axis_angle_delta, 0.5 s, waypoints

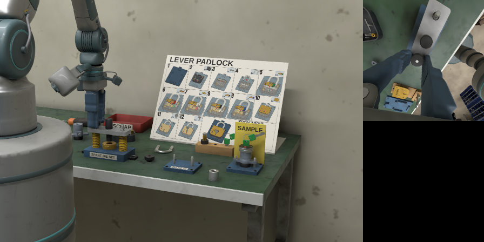R 477 127 100, -1 0 -100, -95 -32 1, 29. Base. Camera -743 -943 518, 82 51 -25, 53 -85 1

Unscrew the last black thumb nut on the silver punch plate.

position: 1.0 -1.0 0.0; rotation: 0.00 -0.01 1.00 56.0; gripper: 1.8
